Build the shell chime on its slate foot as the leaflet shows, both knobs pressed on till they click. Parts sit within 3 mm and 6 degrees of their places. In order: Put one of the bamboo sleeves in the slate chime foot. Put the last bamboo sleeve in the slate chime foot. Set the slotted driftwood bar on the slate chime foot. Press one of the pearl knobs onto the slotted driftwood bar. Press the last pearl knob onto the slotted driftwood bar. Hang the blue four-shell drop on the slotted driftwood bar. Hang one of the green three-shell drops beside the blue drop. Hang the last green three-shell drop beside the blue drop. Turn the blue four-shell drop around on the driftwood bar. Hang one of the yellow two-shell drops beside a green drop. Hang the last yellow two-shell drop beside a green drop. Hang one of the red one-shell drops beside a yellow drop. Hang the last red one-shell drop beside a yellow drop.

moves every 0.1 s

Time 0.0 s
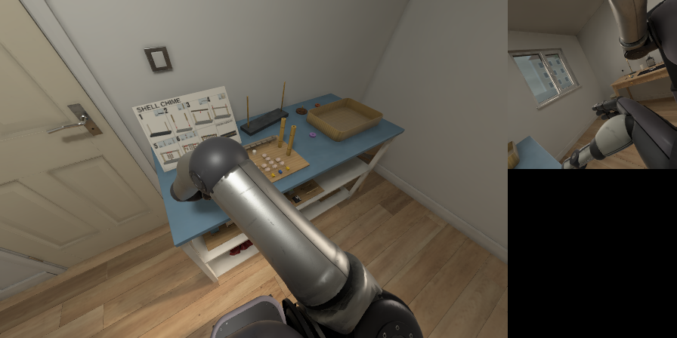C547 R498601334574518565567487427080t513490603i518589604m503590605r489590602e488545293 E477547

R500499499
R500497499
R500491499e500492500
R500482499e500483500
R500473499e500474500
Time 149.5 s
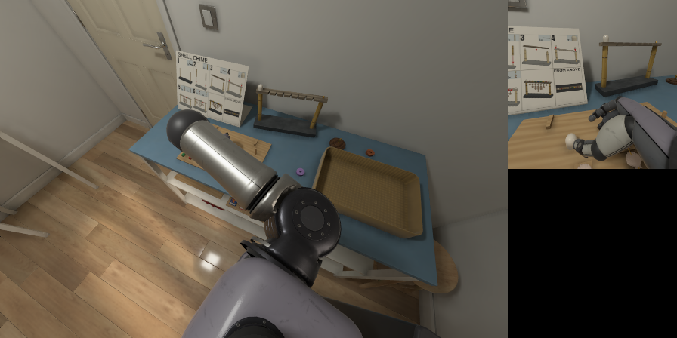C558 R459654393461565566584496553022t513515604i513564605m505537562r492534555e467564314 E445558

R490523516
R491521515
R493518512
R493515509
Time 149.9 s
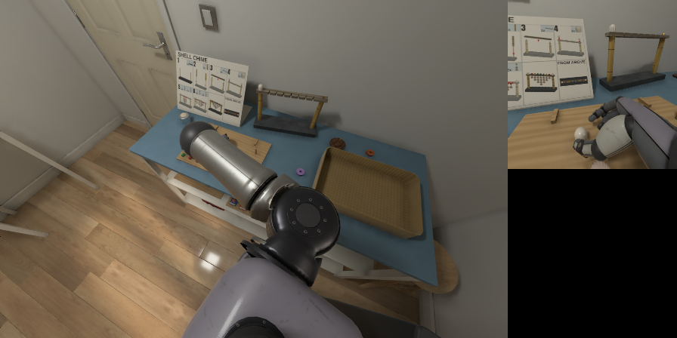C558 R456661398461564566585497553022t513515604i513564605m505537562r492534555e469575317 E445558

R496510506
hold
hold
Rt500504500i500497500
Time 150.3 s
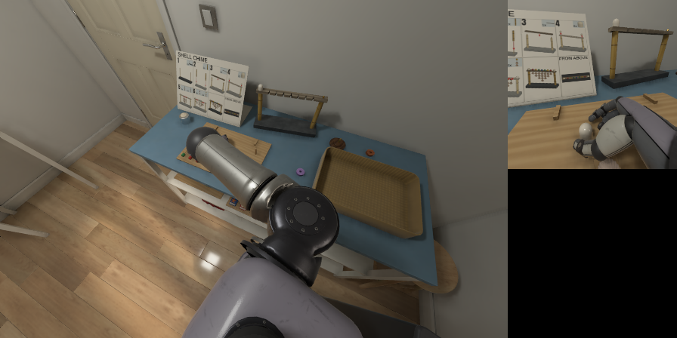C558 R455664400461564566585497553022t513515604i513564605m505537562r492534555e471579317 E445558

Rt500505500i500496500
Ri500496500
Rt500504500i500496500
Rt500503500i500496500
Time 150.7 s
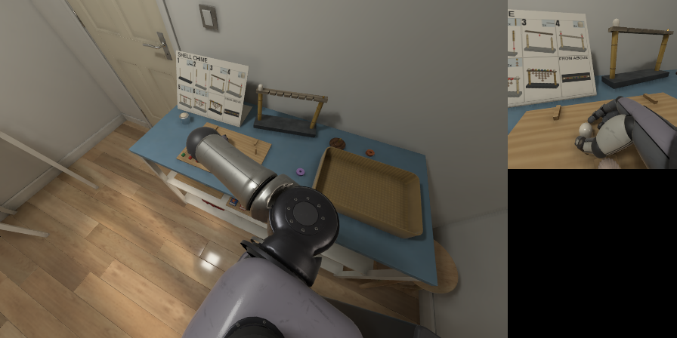C558 R455664400461564566584497553015t513520604i513560605m505537562r492534555e471579318 E445558

Rt500503500i500496500
Rt500503500i500496500
Rt500504500i500496500
Ri500496500
Rt499500500i500499500
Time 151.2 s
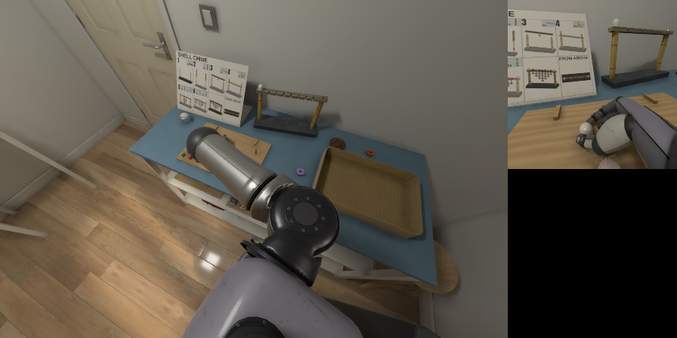C558 R455664400461564566584497553010t513523605i513555605m505537562r492534555e471579318 E445558

Rt500503499i501496499m500500499r500500498
Rm500500497
Rt500505499i500495499r500500497
Rm500500497
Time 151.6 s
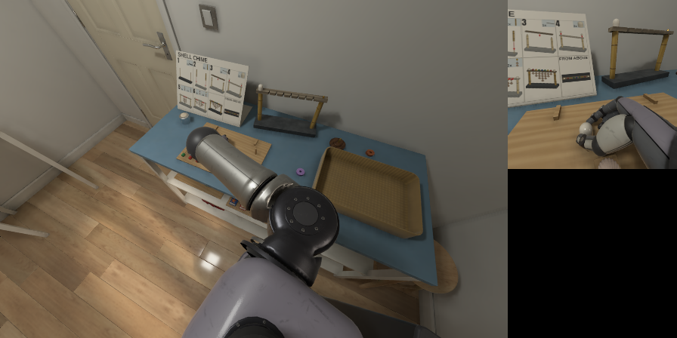C558 R455664400461564566584497553010t513523604i513555605m505537560r492534553e471579318 E445558

Rr500500498
Rm500500498r500501498
hold
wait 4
R500488499
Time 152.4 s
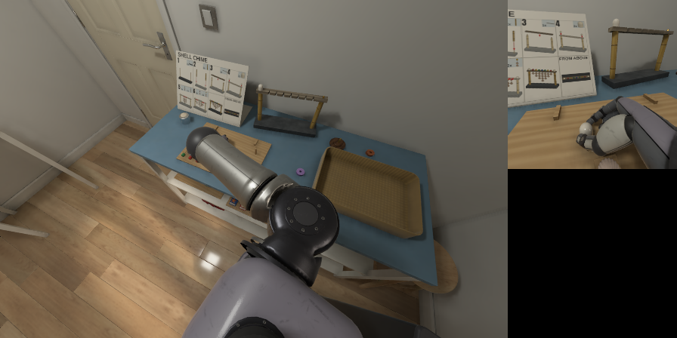C558 R455664400461564566584497553009t513524604i513554605m505537557r492535551e471579318 E445558

R501475499
R509462501500502500500
R521454502500505500500
R535451504500509500500e503453501
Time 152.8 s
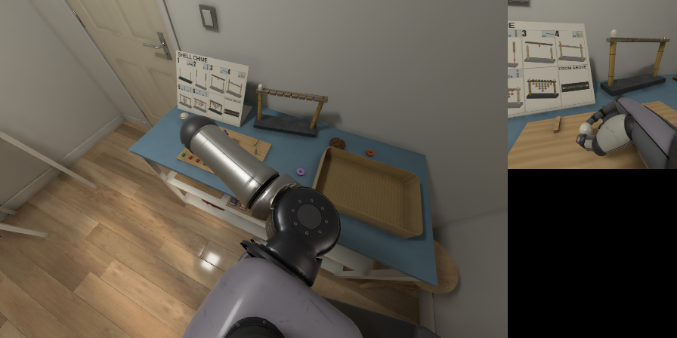C558 R457654401462564567585497552009t513524604i513554605m505537557r492535551e470569318 E445558

R546451505500511500500e508453502
R553454506500512500500
R557457507500512500500
R560460508500512500500
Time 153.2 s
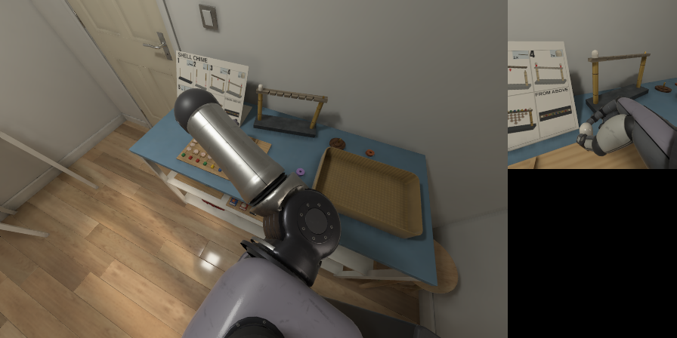C558 R474639403470564571591497541009t513524604i513554605m505537557r492535551e474553319 E445558

R561462508500512499500
R563464508500512499500
R563466507500512500500
R564469508500512500500
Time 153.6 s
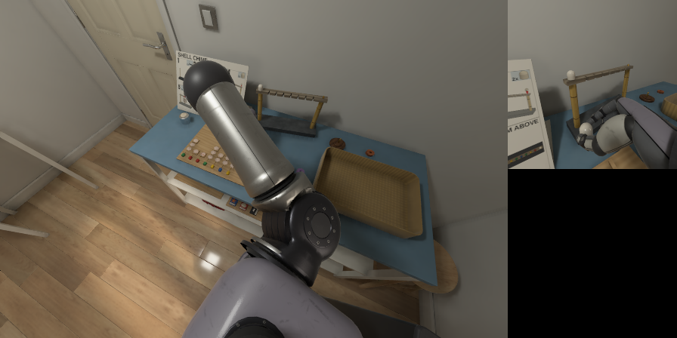C558 R494627406480564574596497528009t513524604i513554605m505537557r492535551e482543321 E445558

R565470508500512500500
R566472509500512500500e525484506
R566473509500512500500
R567475509500512500500
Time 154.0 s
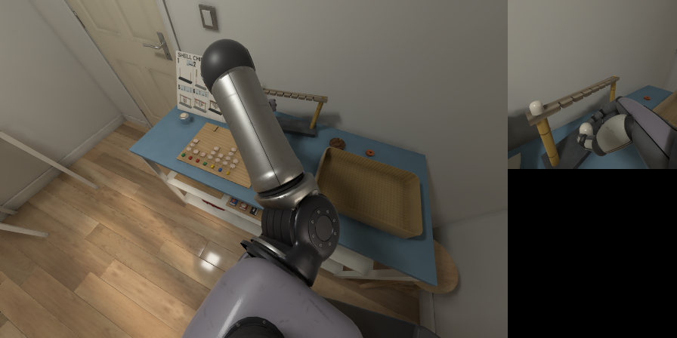C558 R516618409490564576599497515009t513524604i513554605m505537557r492535551e490537323 E445558

R567477509500512499500
R568480509500512499500
R569482509501512500500
R569484509501512500500
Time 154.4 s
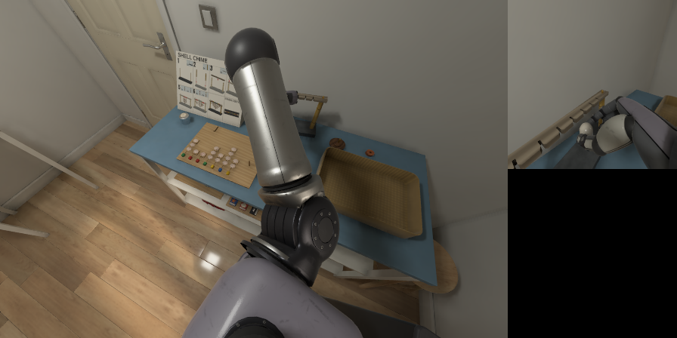C558 R539611413501564577600497501009t513524604i513554605m505537557r492535551e501534326 E445558

R569487509501512500500
R570491509500512499500
R570496510500512500500
R567502509500511500500
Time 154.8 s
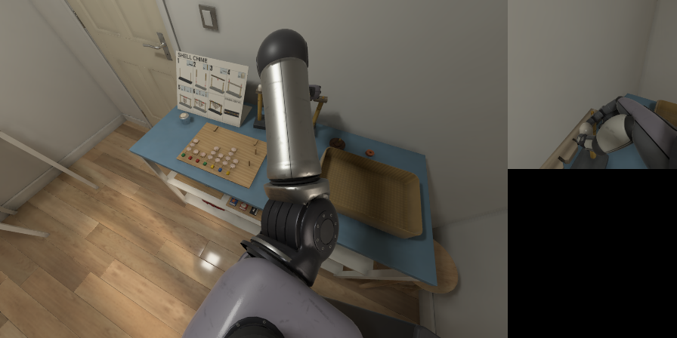C558 R563608416512564576599497488009t513524604i513554605m505537557r492535551e515537329 E445558

R560507508500510500500
R541506504500507499500
R521503502
hold
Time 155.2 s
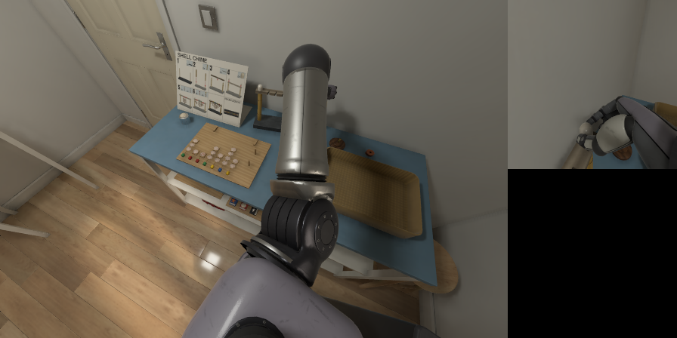C558 R579610418518564574598497479009t513524604i513554605m505537557r492535551e525543332 E445558

hold
hold
hold
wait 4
R499500499
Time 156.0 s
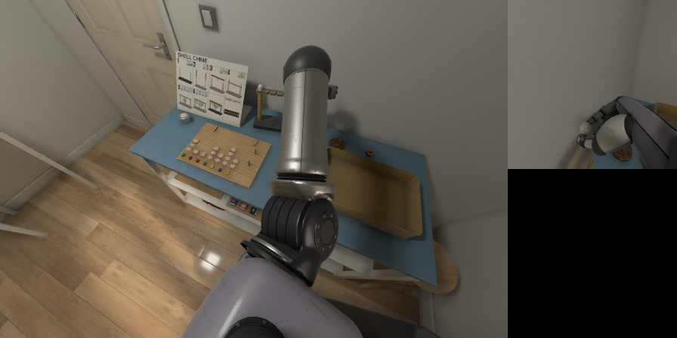C558 R579610419519564574598496478009t513524604i513554605m505537557r492535551e526543332 E445558

R499501499
R499503499
R499504499
R499506499
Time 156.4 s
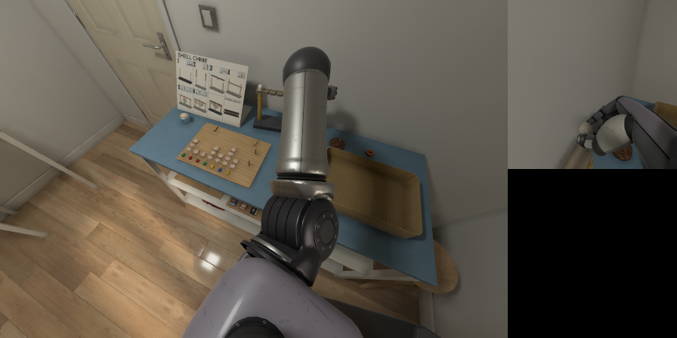C558 R579611419519564574598496478009t513524604i513554605m505537557r492535551e526544332 E445558

R499506499
hold
hold
hold
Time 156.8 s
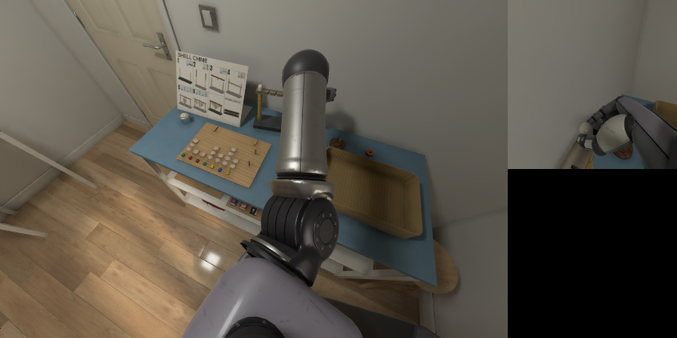C558 R579613419519564574598496478009t513524604i513554605m505537557r492535551e525545333 E445558

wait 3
Rt502505499
hold
hold
R499501499t501512497i502489497
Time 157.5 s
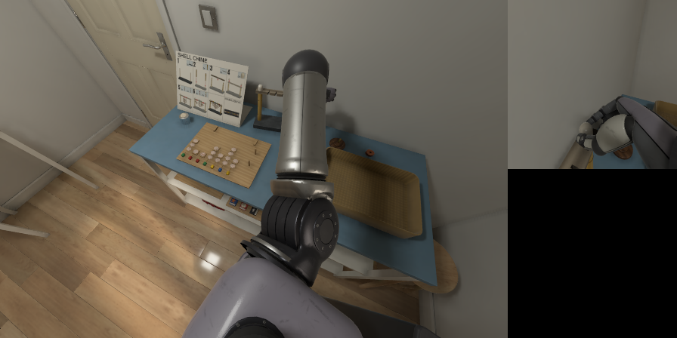C558 R579613419519564574598496478009t514524604i513554605m505537557r492535551e525545333 E445558

R499502499t502522492i504479492
R500503499t503531486i506470485m500500498r500500498
R500502499
R500504500i504470484m500500498
